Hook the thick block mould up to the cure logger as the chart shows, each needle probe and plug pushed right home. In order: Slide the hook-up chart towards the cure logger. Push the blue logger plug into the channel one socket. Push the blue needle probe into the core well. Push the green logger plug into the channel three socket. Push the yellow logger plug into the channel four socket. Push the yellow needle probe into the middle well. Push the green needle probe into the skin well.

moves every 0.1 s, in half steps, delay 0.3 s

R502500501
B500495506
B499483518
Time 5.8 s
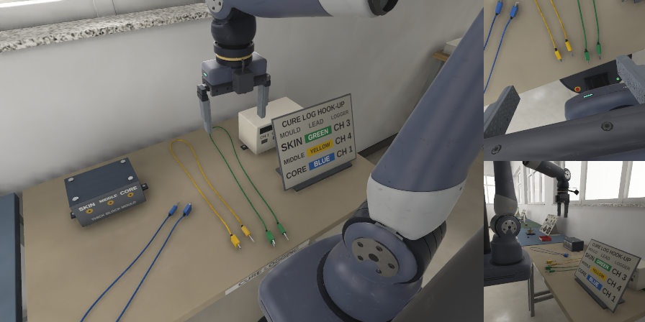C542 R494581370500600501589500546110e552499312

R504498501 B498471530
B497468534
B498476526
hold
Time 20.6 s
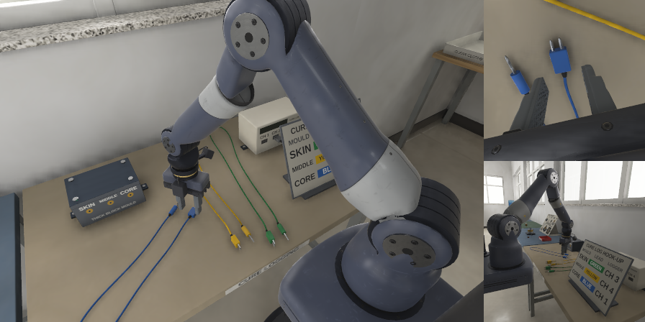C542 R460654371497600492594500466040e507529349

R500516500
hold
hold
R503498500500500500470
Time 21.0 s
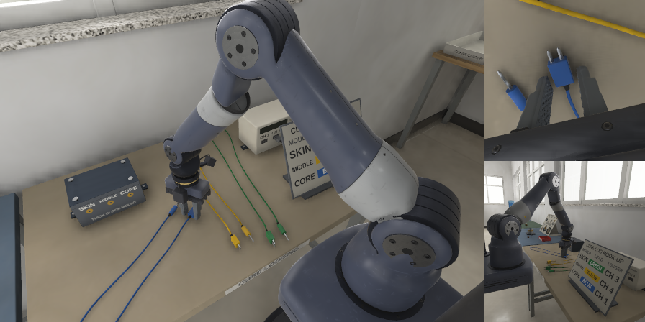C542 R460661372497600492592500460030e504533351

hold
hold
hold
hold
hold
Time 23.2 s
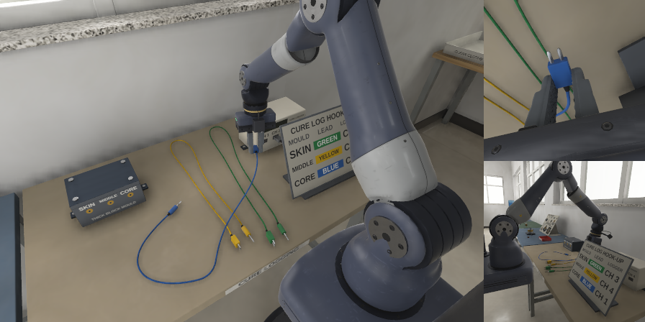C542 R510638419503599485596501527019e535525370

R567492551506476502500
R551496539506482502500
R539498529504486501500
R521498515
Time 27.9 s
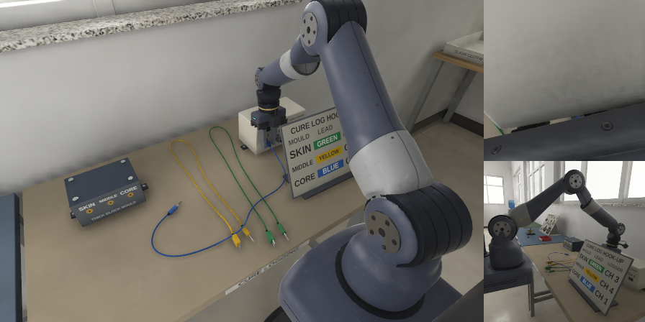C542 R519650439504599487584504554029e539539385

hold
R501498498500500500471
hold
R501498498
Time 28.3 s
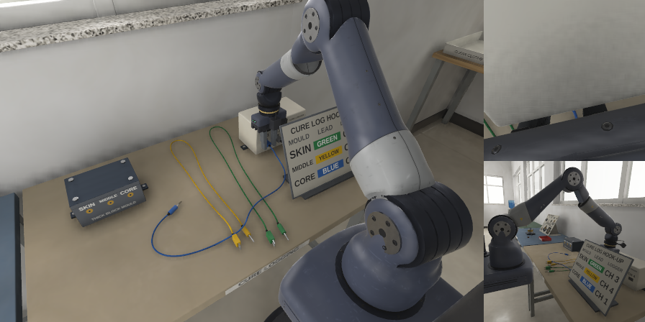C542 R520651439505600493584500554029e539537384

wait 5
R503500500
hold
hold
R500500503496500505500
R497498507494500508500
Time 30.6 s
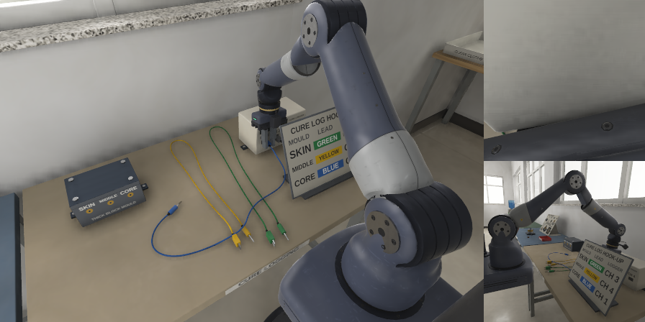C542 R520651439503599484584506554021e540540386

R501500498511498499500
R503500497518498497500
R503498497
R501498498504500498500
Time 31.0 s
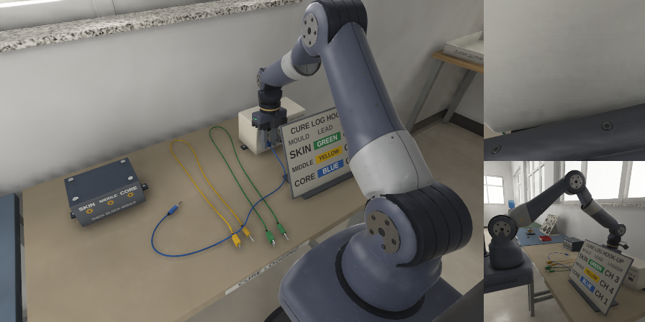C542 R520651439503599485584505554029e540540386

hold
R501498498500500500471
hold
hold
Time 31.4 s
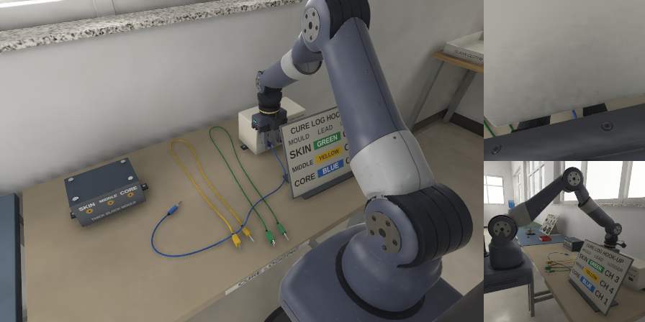C542 R520651439505600493584500554029e540537384

hold
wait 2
R500498500497502507500
R499498502491502514500
R495498506492502509500
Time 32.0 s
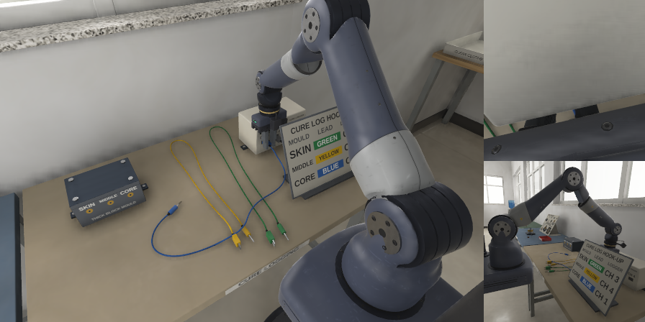C542 R520651439505600492584500554019e539537384

R491498514
R486500520
R484500526
hold
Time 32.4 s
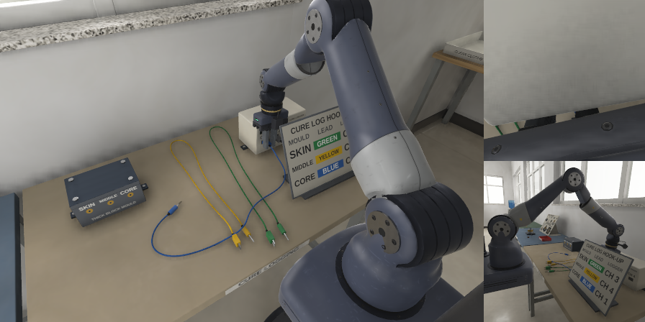C542 R520651439499599488584507554019e541538385

hold
R488498521
hold
R491498518
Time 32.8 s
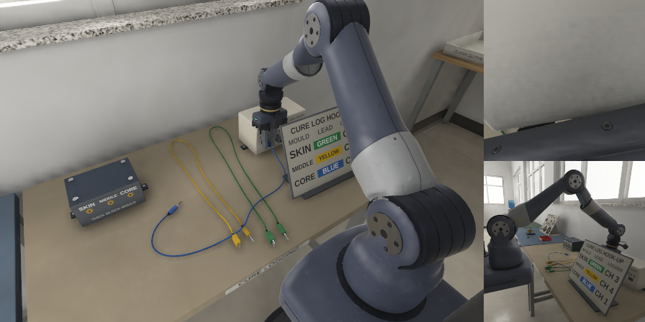C542 R519651439501599486585507553020e540540386

R495498509499500502500
R502498501494500498500
R503498500
R501498498
hold
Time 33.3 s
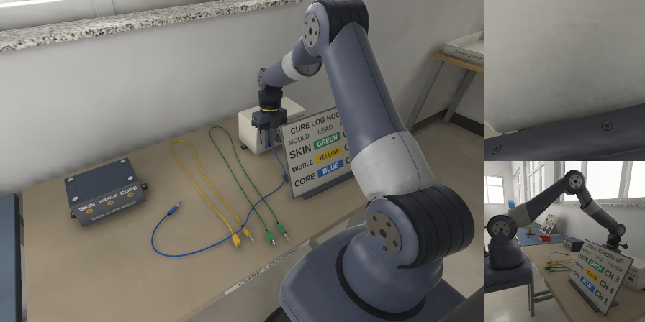C542 R519651439501599486584506553019e540540386

hold
R501498498499500502511
hold
hold
hold
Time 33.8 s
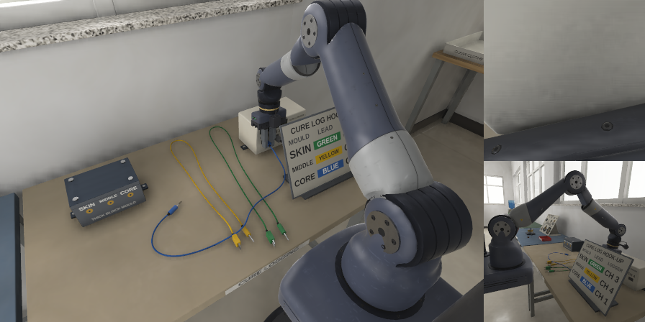C542 R519651439503599484584506553019e540540386

R501492498
R503480497502500504500
R496466489505504504500
R485458477506510502500
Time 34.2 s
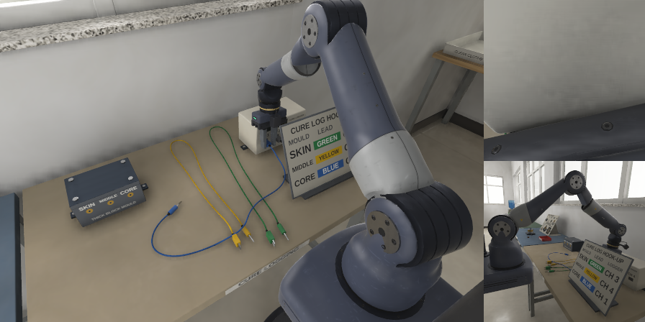C542 R519651439502599484584507553030e540540386

R461462463506518502516
R434472444507528501500
R416488432508532499500
R410502424508532499500
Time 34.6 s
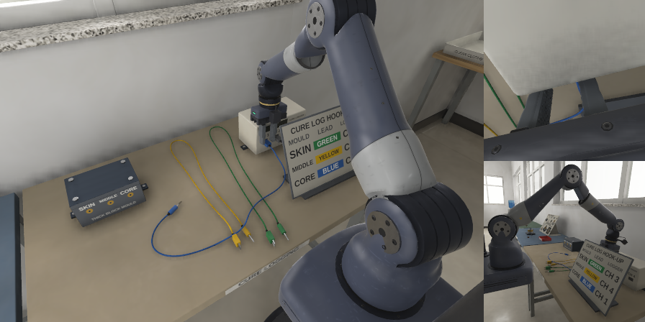C542 R518645437500599486586507551030e541535382

R412512424507530501500
R415516426510530500500
R414514425513530500500
R414510425513530500500
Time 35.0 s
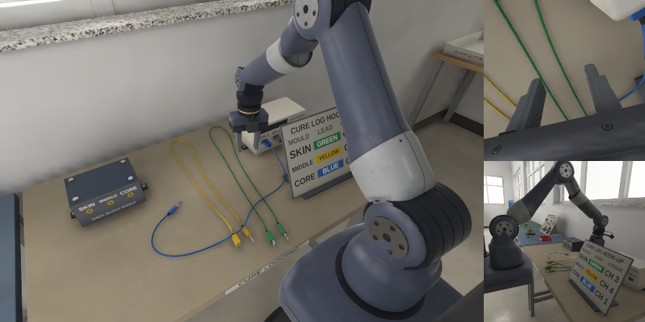C542 R499642421497600494596505528046e533528372

R417510425511530499500
R418510423511530499500
R417510425511532499500
R415512424511532496500
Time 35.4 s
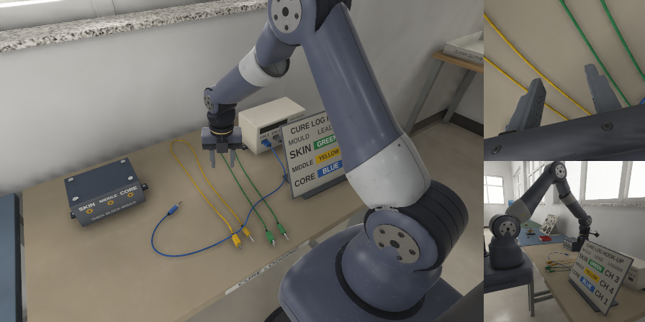C542 R479645405497600503600503506046e522526362

R420512427511530496500
R426514432508528496500
R438512442507524498500
R453508457506518499500
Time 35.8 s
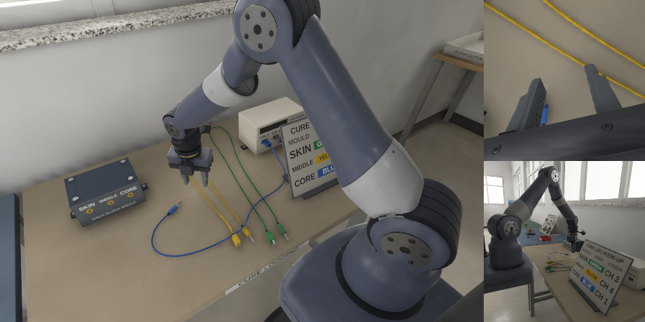C542 R460648389502599512599500483046e510528352

R475502474503510500500
R490500490
R500500497500502500500
hold
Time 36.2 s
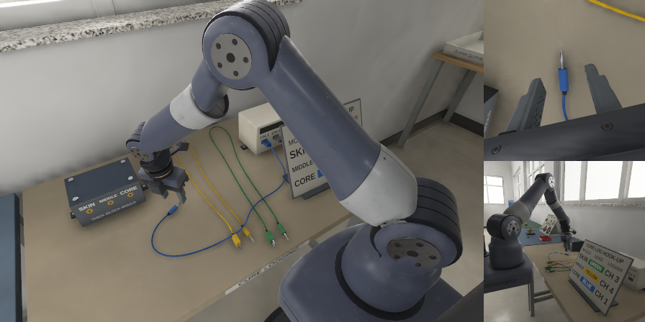C542 R449650378505599516595500468046e500533344

hold
R498520496500518500477
R495542493500536500500
R497548495500528500500
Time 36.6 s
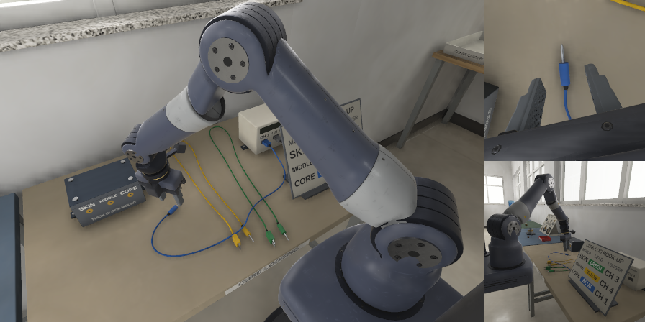C542 R447651377506598517594500466046e499534343

R500538497502512501464
R503522500
R503506500499502502500
R503500500
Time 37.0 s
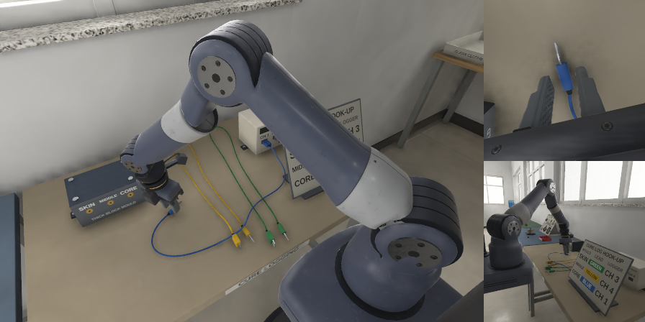C542 R446658376509598515587499450027e495540344

R503500500500500500500
hold
hold
R496486499500480500500
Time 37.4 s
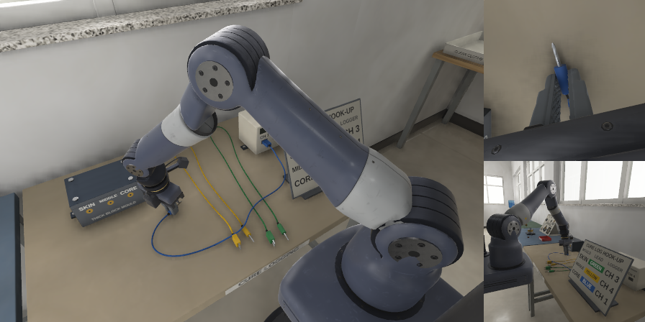C542 R446661376509599515586500448012e494542345

R487472500499458502500
R481460498499442502500
R480458496499436502500
R477460497497434500500
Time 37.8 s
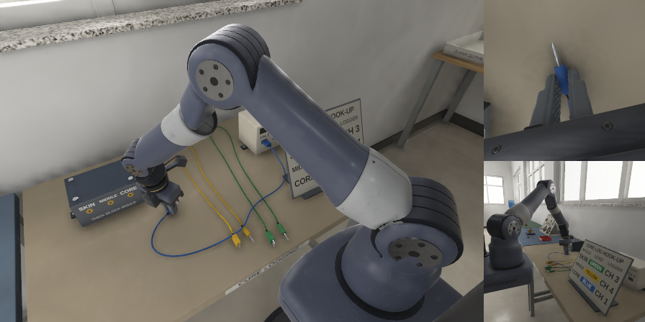C542 R445659376507598516591500458012e494541344

R476466498498434499500
R478476498500432500500
R478482495500434503500
R483486496500446503500
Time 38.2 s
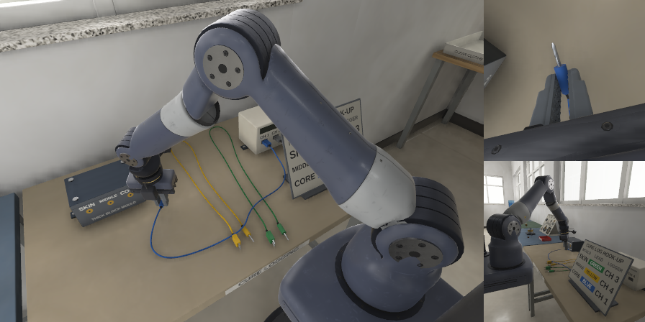C542 R441652375500599516600500498012e497536342

R486490499500458500500
R493494499500476500500
R500498500500492500500
hold
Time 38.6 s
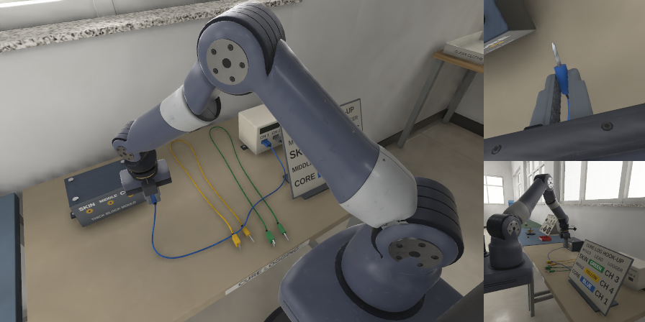C542 R435648375492599515588500547012e499534342

hold
R479504491
R456508485500498500500
R450510483
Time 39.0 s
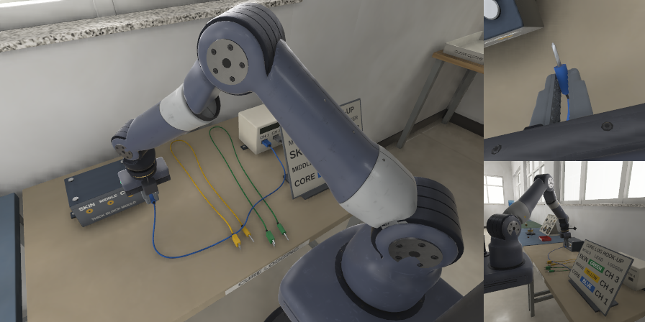C542 R434647375491599514585500553012e499534342

R456508485
R472504493
R489500501
R494498511
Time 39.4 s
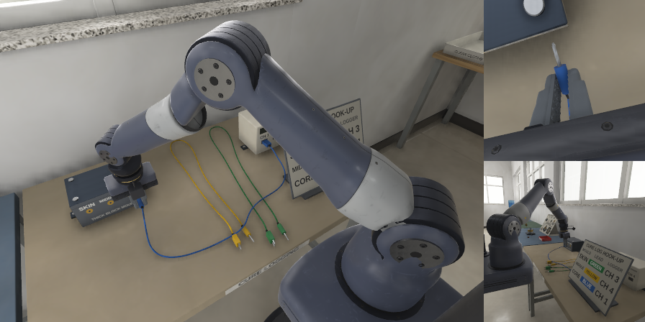C542 R425649372491599514584500554012e494539341

R492498517
R496498512
hold
hold
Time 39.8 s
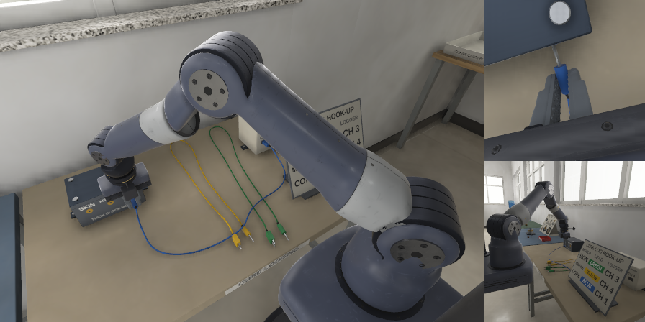C542 R422650373491599514584500554012e492542341

hold
R503498500
R498498506
R492498517
R487498526
R486498527
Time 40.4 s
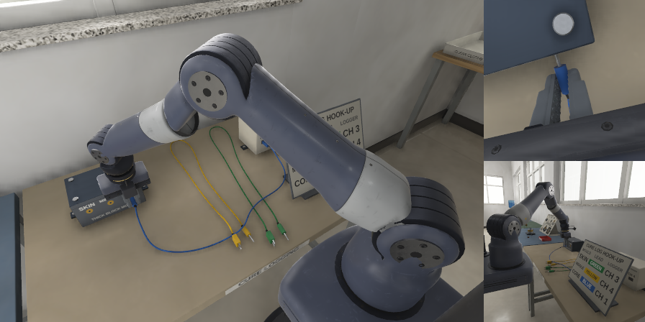C542 R421650374491599514584500554012e492543342

R487498523
R489498520
hold
hold
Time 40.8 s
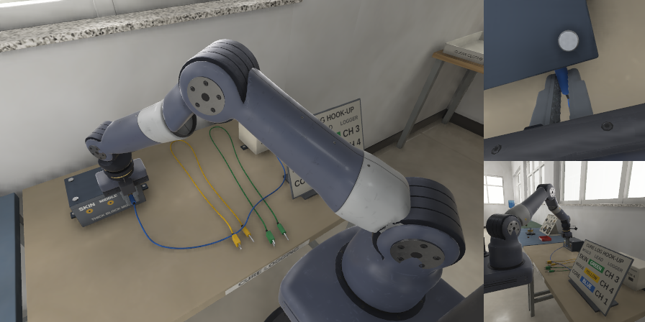C542 R420650376492599513584500554012e491546343

R498498506
R500498503
hold
R502498501502500501512
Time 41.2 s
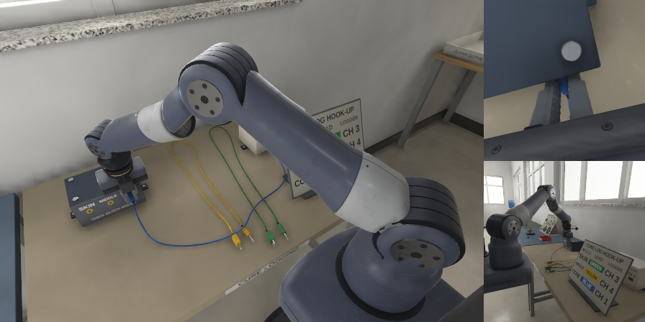C542 R419650377492599513584500554012e490547344

hold
hold
hold
R503496500
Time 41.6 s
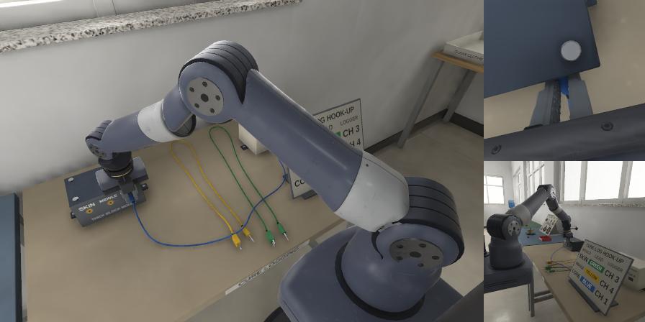C542 R419650378491599514584500554016e490546344

R503484497
R507474495500496500500
R526478487498478499500
R546488481498460499500
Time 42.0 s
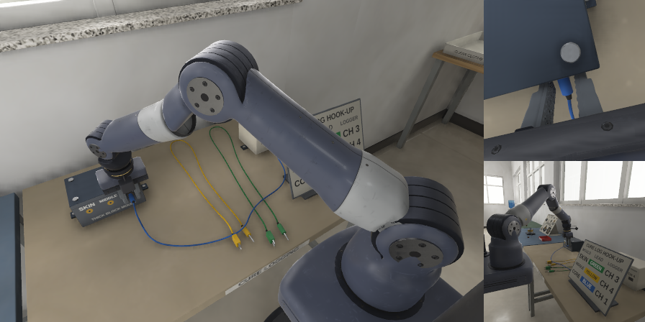C542 R419649378491599514584500554024e491546344

R560492477498446499500
R571494475497436497540
R576498476495434496540
R577500478497434497540
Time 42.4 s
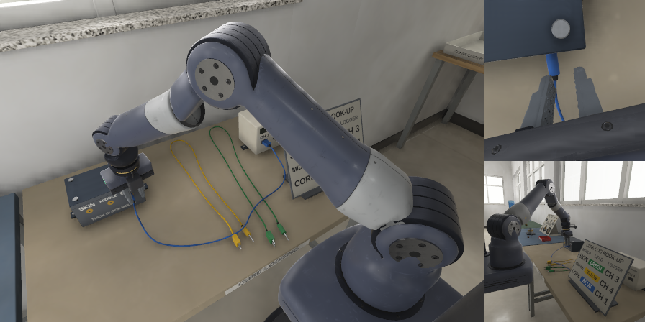C542 R425646375489599511571500570024e494540343

R579500479498434496532
R582500481498434496500
R579500482498434496500
R581500483500432497500
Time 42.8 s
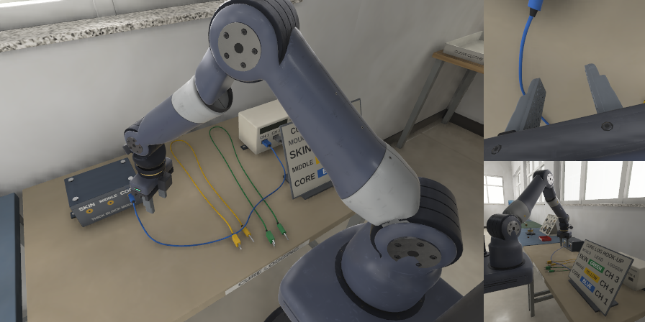C542 R439646370487599504535500594047e503530342

R583502483501432496500
R581502483501432496500
R579502485501434496500
R581502483501434496500
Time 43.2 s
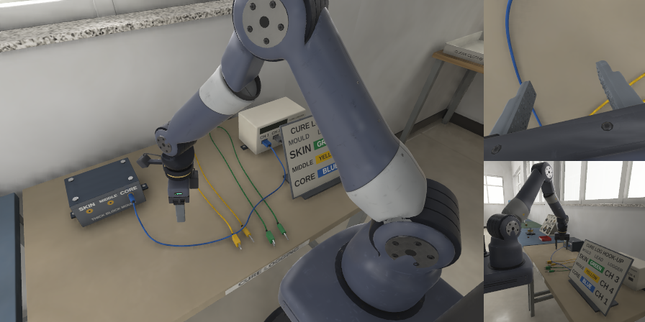C542 R456646366490599498485500599070e510523343

R582502484503434497500
R582502484503432497500
R581502483503432497500
R579502485504434498500
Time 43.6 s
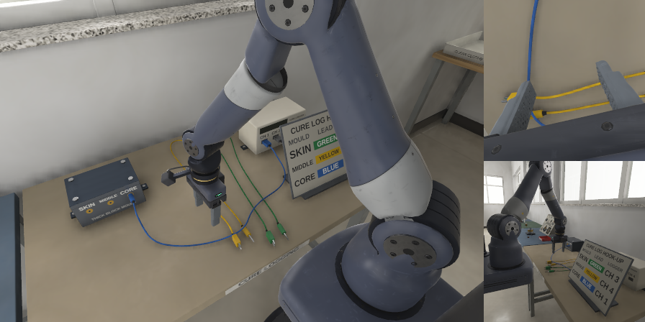C542 R476647362495600495434500575070e517518342

R582502484503432500500
R578500486503434500500
R578502486504434498500
R577502485504434498500
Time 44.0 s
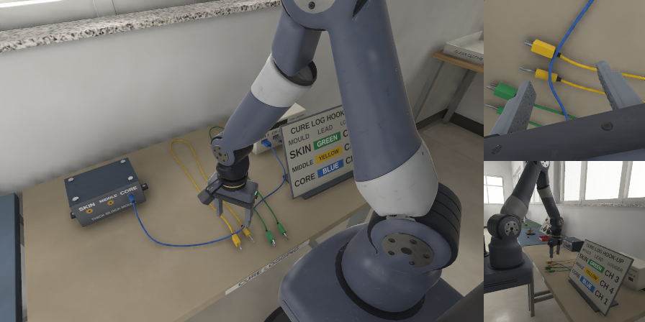C542 R493648358499600497406500533070e524514341

R567502487503444500500
R552502490502458501500
R529500495502476501500
hold
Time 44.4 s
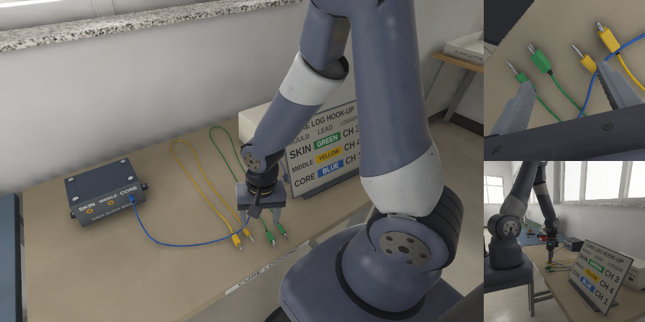C542 R510649355500600499401500485070e530510340

hold
hold
R501500498
R501502498500500500460
R503510497500494500460
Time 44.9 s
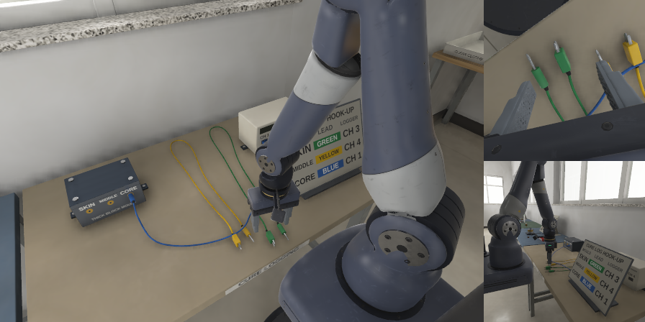C542 R515649354500600500405500470070e533509340

R504520495500490500460
R504524495500488500466
R504526498500488500500
R504532498500492500500
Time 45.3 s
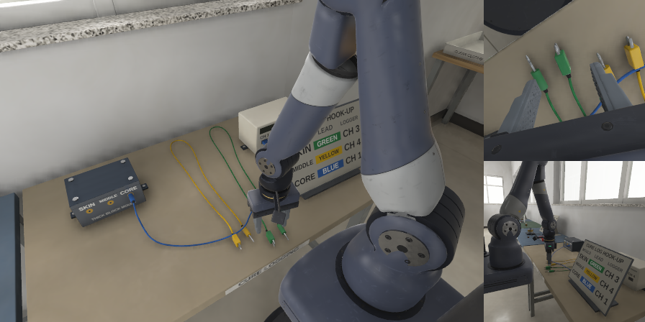C542 R515650354500600500405500468053e532510341

R501534498500496500469
R501520498
R503506500500498500500
hold
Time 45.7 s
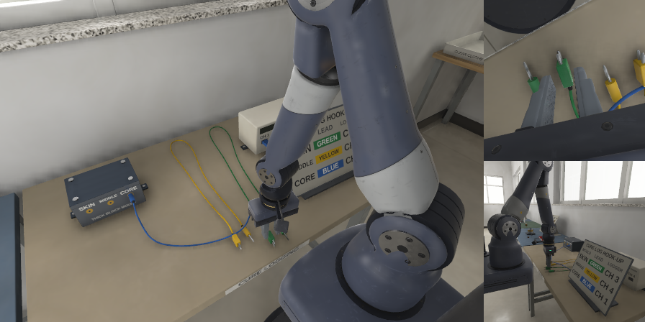C542 R515657353500600500408500461019e526514345

R500498503500500497500
R496490515504500488500
R489480530510500478500
R481484552517500463500
